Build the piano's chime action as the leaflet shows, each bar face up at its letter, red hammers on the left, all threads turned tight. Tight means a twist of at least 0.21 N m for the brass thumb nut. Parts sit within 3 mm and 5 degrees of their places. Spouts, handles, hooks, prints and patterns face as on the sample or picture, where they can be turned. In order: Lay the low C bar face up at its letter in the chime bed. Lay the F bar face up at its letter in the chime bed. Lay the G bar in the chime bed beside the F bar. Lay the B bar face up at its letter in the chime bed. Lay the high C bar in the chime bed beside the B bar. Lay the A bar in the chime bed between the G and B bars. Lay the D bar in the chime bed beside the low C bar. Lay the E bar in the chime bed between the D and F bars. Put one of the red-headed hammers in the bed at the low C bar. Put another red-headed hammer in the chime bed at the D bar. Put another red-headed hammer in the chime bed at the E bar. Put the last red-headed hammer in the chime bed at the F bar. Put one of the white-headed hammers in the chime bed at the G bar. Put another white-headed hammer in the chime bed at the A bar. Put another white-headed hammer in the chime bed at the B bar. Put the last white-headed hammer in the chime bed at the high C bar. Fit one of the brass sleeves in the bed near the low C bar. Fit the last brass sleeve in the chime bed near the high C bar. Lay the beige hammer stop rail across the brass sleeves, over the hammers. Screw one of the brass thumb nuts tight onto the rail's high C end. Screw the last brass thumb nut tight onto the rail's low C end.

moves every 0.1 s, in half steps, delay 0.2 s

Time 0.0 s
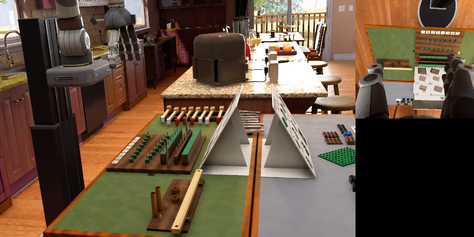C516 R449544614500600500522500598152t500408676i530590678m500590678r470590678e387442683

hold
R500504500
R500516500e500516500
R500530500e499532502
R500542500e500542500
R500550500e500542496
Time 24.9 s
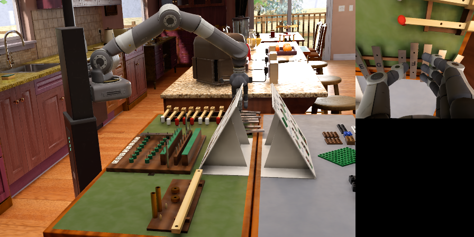C516 R574632762500600500516500599030t500472676i530525678m500525678r470525678e491514740

R514522499t500502500i500499500m500499500r500499500
R520536497t500506498i500497499m500497499r500497499
R523540497t500505500i500495500m500495500r500495500
R516538495t500504500i500496500m500496500r500496500
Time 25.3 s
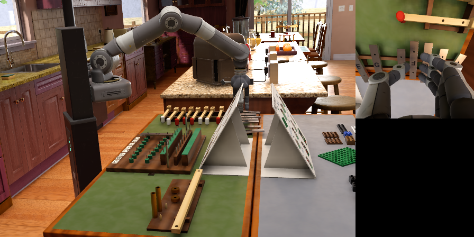C516 R576635762500600500516500599023t500476676i530522678m500522678r470522678e492517740

R508534498t500503501i500496501m500496501r500496501
R503524499t500501500i500499500m500499500r500499500
R500514500t500506498i500496499m500497499r500497499
Rt500501500i500499500m500499500r500499500
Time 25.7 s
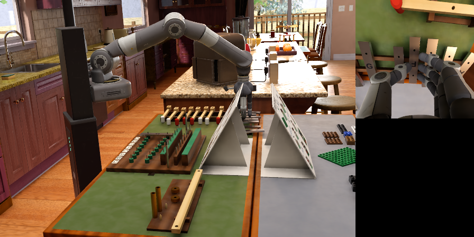C516 R579644761500600500516500599014t500481676i530518678m500518678r470518678e496525741

Rt500506498i500496499m500497499r500497499
Rt500510496i500495498m500494498r500494498
Rt500512496i500493498m500493498r500493498
Rt500495502i500502501m500500501r500499501
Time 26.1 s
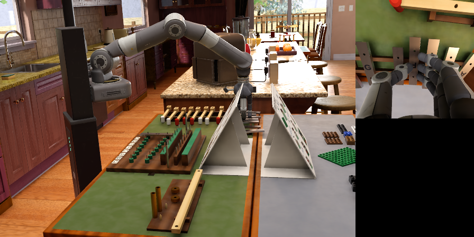C516 R579645761500600500516500599008t500484674i530515677m500516677r470516677e496525741

Rt500500501i500500501r500501500
Rt500505498i500497499m500498499r500498499
Rt500512496i500493498m500494498r500495498
Rt500511496
hold
Rr500494498
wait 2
R500498500
hold
R502494501
R500488500
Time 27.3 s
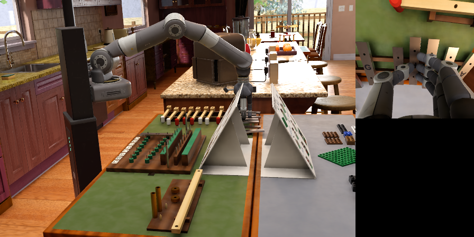C516 R579644761500600500516500599004t500487675i530513678m500513678r470514677e496525741

R500480500
R500474500
R500476500
R500484500
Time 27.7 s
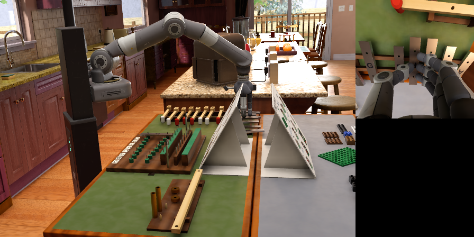C516 R579642761500600500516500599004t500487675i530513678m500513678r470513677e495524741

R499492502
hold
hold
hold
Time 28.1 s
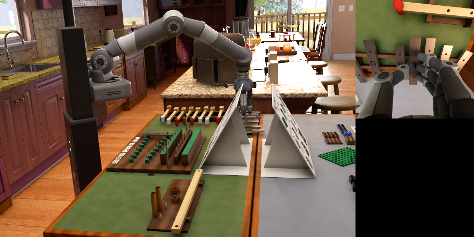C516 R579638761500600500516500599004t500487675i530513678m500513678r470513677e494522741

R497488498
R488476500
R466462504e476456489
R441456506e462436486
R417460504e451422486
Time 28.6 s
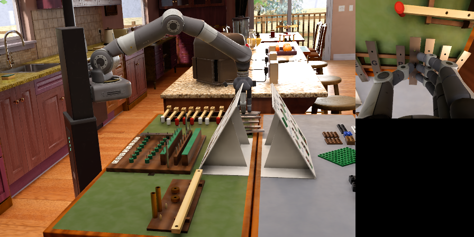C516 R578636761500600500516500599004t500487675i530513678m500513677r470513677e493519741

R403468505e444420489
R398476502e441426490
R395480498e440434492
R396482494499502502500e439440493
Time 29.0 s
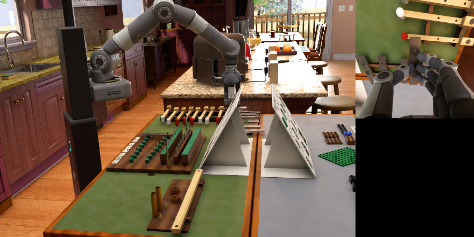C516 R561628762501600500516500599004t500487675i530513678m500513677r470513677e483503738

R396484489e438444495
R396486485e436448496
R398488477
R399490471501502503500
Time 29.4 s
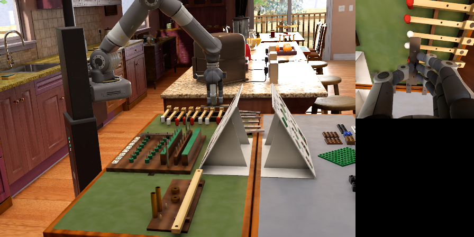C516 R539624761501600500517500599004t500487675i530513678m500513677r470513677e469489737

R402492466
R406494459
R407494452
R411494445
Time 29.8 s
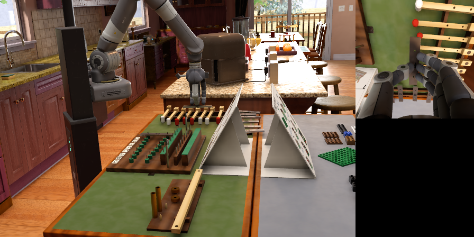C516 R516622755501600500518500598004t500487675i530513678m500513677r470513677e453478736

R415496438
R422498431499502502500
R427498426
R432498421
